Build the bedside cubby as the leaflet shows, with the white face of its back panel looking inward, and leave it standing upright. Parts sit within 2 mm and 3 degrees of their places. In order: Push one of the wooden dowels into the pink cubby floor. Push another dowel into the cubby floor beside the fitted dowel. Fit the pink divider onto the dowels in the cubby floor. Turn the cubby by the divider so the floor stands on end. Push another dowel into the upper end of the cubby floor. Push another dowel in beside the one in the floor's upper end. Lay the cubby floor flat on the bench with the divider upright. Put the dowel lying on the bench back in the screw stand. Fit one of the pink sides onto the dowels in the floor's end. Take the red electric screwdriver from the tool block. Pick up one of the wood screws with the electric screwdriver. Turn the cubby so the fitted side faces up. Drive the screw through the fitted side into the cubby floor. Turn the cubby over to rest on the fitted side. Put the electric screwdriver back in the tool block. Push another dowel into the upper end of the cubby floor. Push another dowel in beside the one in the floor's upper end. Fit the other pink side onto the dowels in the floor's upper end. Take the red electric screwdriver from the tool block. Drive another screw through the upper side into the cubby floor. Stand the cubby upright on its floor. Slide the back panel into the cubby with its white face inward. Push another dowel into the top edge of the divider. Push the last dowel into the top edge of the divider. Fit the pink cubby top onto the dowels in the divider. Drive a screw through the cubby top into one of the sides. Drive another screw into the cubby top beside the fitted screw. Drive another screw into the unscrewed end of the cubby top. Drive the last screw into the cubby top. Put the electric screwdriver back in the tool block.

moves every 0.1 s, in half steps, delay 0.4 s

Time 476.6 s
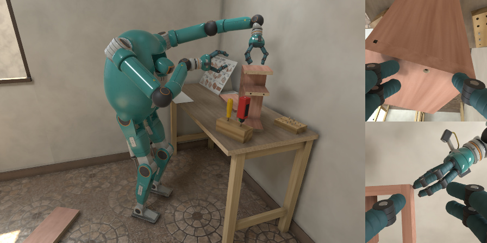C524 R557551572596492528492400498044t500469646i512530647m488529647e476579489 L601551571498588452599509512056t500537645i512463647m488464647e543511642

B510463544
B511463545
B511463545
L502502502 B511462546
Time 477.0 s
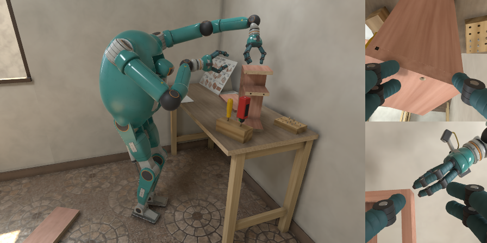C524 R557551571592492538493400497044t500469646i512530647m488529647e487579479 L601551576503588452597509522056t500537645i512463647m488464647e534511639

B511462546
B511463545
B511464544
B510464542
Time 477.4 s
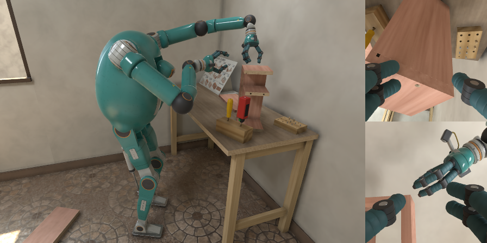C524 R557551571586492551493400496044t500469646i512530647m488529647e500579470 L600551581510588453593509536056t500537645i512463647m488464647e525511635

B510466541
B509468539
B509470536
B508472533
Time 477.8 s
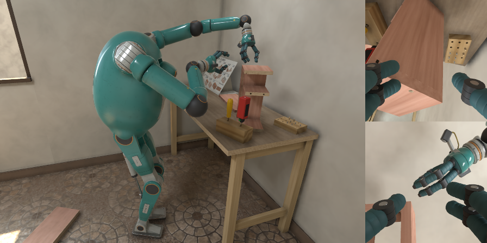C524 R557551570577492563494400495044t500469646i512530647m488529647e515579463 L598551587517588455587509549056t500537645i512463647m488464647e516511630

B507474531
B506477528
B505480524
B504483520
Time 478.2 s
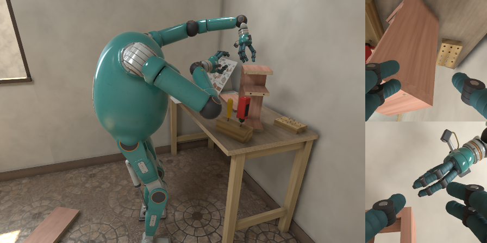C524 R557551569571492570494400495044t500469646i512530647m488529647e527579458 L596551591521588457581509558056t500537645i512463647m488464647e510511624

B504487516
B503490512
B502493508
hold
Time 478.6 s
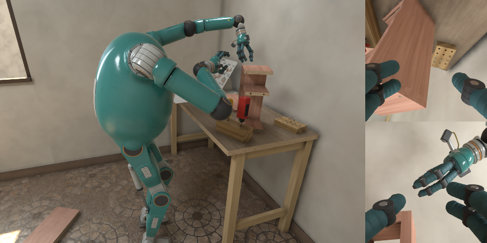C524 R557551569565492576495400494044t500469646i512530647m488529647e536579456 L594551593525588459576509564056t500537645i512463647m488464647e506511620

hold
hold
hold
hold
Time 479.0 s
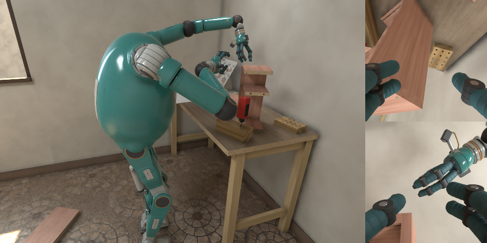C524 R558551569563492577495400494044t500469646i512530647m488529647e539579455 L594551594525588459575509566056t500537645i512463647m488464647e505511619

R480526507500488500500 L493488463505502503500t500502500i500499500m500498500
R457554516500478500500 L484476426509504504500t500504500i500497500m500496500
R450562516500474500500 L479470398513506505500m500496500
R453560515500474500500e481522477 L477470387515506508500
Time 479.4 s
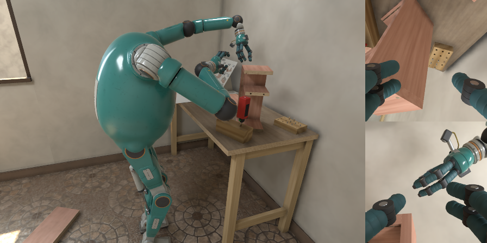C524 R557551569563492577495400494044t500469646i512530647m488529647e539579456 L594551594525588459575509565056t500537645i512463647m488464647e505511619

R462550513500478500500e486516482 L477474382515506506500
R470538511500484500500e488514489 L475482382515506506500i500499500
R484520506500492500500 L473486381517504504500
L471492379517504504500
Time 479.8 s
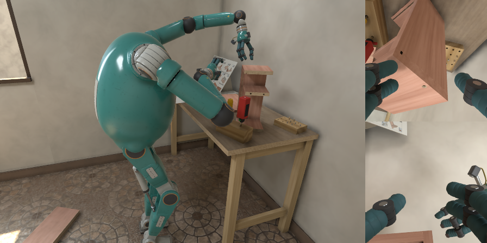C524 R546565573547492588496400493044t500469646i512530647m488529647e534585451 L589544571519593468577506563063t500541645i512461647m488461647e507504613

L471502379515506504500
L472516383515504504500
L473534390517502506500
L473552398516502508500
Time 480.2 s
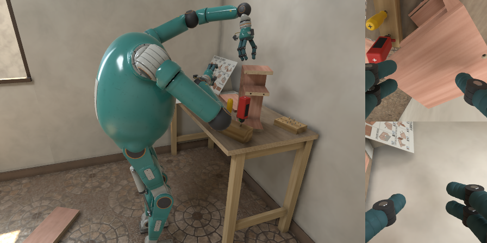C524 R543568575542492590496400493044t500469646i512530647m488529647e533587449 L584542548516596478579501561063t500541645i512460647m488460647e511496599

L477574414514500510500
L481590431512500511500
L483592452510498511500
L488582466508496510500
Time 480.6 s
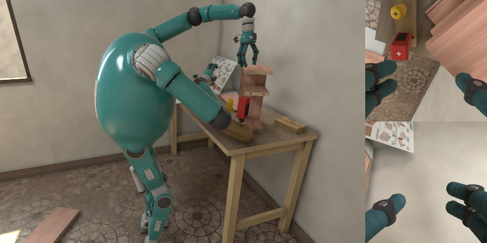C524 R543568574542492590496400493044t500469646i512530647m488529647e533587449 L576551521510599492581497559063t500541645i512460647m488460647e516496580

L491566477504498507500
L494548484503498505500
L496526491
hold
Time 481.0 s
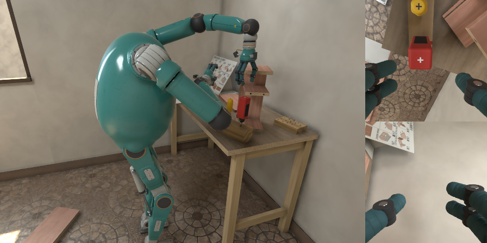C524 R543568574542492590496400493044t500469646i512530647m488529647e533587449 L573568512502600499580499560063t500541645i512460647m488460647e520505567

hold
hold
hold
hold
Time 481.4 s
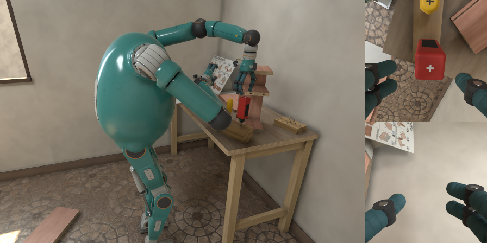C524 R543568574542492590496400493044t500469646i512530647m488529647e533587449 L572575510500600500579500561063t500541645i512460647m488460647e521509564

hold
R500498500 L500496500
R500496500 L500494500
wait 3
L506520501501500504500t500499500i500501500m500501500
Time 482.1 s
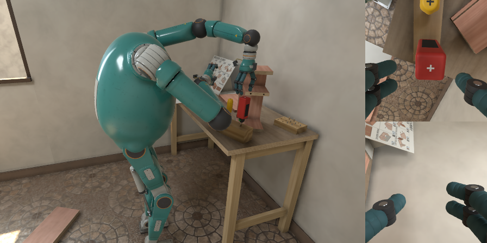C524 R543568574542492590496400493044t500469646i512530647m488529647e533587449 L572574510500600500579500561063t500541645i512460647m488460647e521509564

L512538503t500495500i500504500m500504500
R500500500 L510542502499500504500t500497500i500503500m500503500
L506530501t500496500i500503500m500503500
L500526500t500491499i500507499m500507499
L498526500t500497500i500502500m500502500
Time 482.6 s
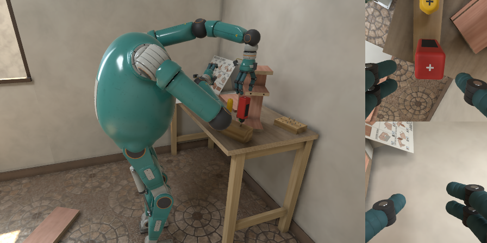C524 R543568574542492590496400493044t500469646i512530647m488529647e533587449 L573577510498600500579502561063t500541645i512461647m488461647e521512562

L498538501t500501500
L500552502
L498564500
L498570500
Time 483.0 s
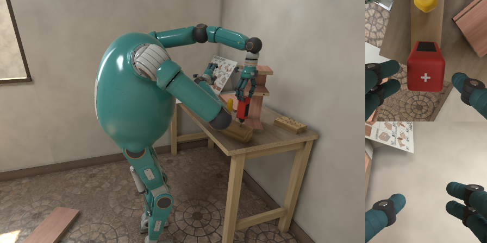C524 R543567574542492590496400493044t500469646i512530647m488529647e533587449 L574585510497600500579503561049t500533645i512467646m488467646e522516562

L498560500
L500544500
L498524500
hold
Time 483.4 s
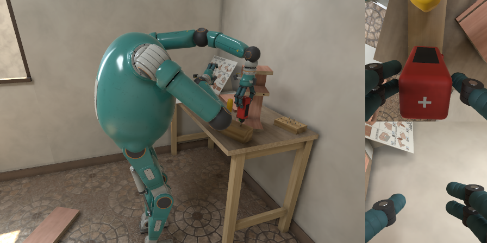C524 R543568574542492590496400493044t500469646i512530647m488529647e533587449 L574598511497600500579503561053t500536645i512465647m488466647e523523562

hold
hold
hold
Lt500492500i500509500m500508500
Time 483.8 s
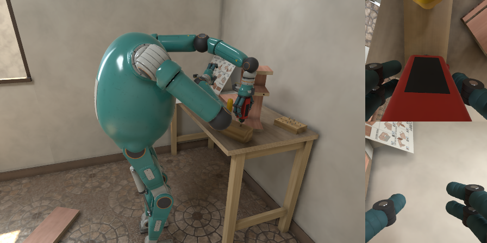C524 R543567574542492590496400493044t500469646i512530647m488529647e533587449 L573604511497600500579502561053t500536645i512465647m488466647e523527561

Lt500488500i500512500m500512500
Lt500488500i500512500m500512500
Lt500496499i500504499m500503499
Lt500478491i500517494m500516494
Lt500461480i500531487m500530488
Lt500455472i500537482m500537483
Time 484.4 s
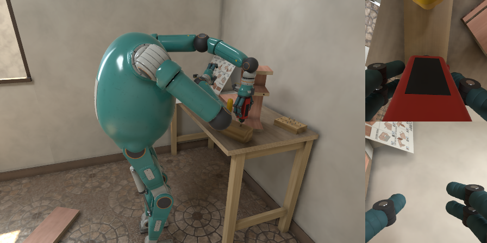C524 R543567574542492590496400493044t500469646i512530647m488529647e533587449 L573604511497600500579503561038t500528646i512473647m488473647e523527561

hold
Lt500455472i500539481m500538482
L502498500t500456473m500539482
hold
